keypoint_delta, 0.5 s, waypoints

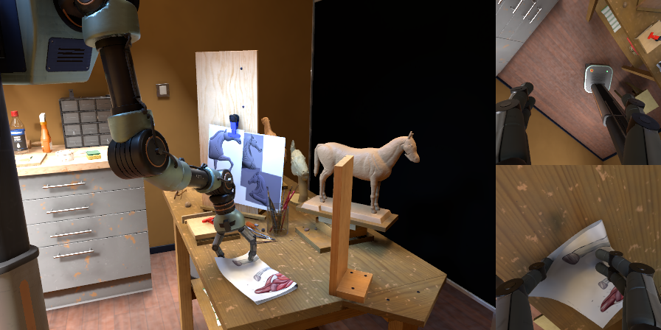R -33 544 1022, 24 97 -1, 97 -24 -6, 65, tips 0 -48 147, 12 33 146, -12 34 147. L -687 -24 1292, 0 100 0, 90 0 -43, 126, tips 0 75 145, 12 -74 147, -12 -74 147. Camera 1353, 0 25 97, 100 1 0

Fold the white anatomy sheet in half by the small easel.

R498505499505498494495500524t500504500m500499499 L500500500501500501501500501
